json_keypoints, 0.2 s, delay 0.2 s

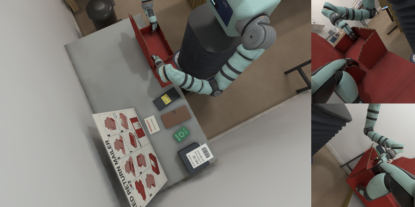R 406 -155 830, 17 13 -98, 2 99 14, 4, tips 14 35 102, 17 51 103, 4 52 103. L 470 75 799, 1 -2 -100, 0 100 -2, 81, tips 7 29 91, 17 -106 93, 2 -109 91. Base. Camera 660 413 1772, -8 -16 -98, -90 44 0
{"right": {"points": [385.6, -170.6, 947.5, 406.2, -166.7, 828.8, 406.7, -143.1, 832.0], "thumb": [14.1, 35.3, 102.0], "index": [17.1, 51.2, 103.3], "middle": [4.1, 52.3, 103.1]}, "left": {"points": [468.2, 78.2, 919.4, 469.9, 125.5, 798.2, 469.5, 24.9, 800.7], "thumb": [7.4, 29.2, 90.8], "index": [17.4, -106.0, 92.8], "middle": [2.4, -108.6, 91.0]}, "base": [0.0, 0.0, 0.000]}

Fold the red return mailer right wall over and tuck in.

{"right": {"points": [387.1, -168.3, 948.7, 407.6, -161.6, 830.3, 408.0, -141.8, 833.1], "thumb": [7.0, 25.9, 104.9], "index": [18.6, 40.0, 103.8], "middle": [2.8, 40.4, 105.2]}, "left": {"points": [469.6, 76.8, 905.2, 469.4, 126.8, 785.0, 469.6, 26.2, 785.3], "thumb": [12.6, 18.5, 98.0], "index": [17.4, -101.0, 95.8], "middle": [3.7, -104.6, 93.8]}, "base": [0.0, -0.1, 0.000]}
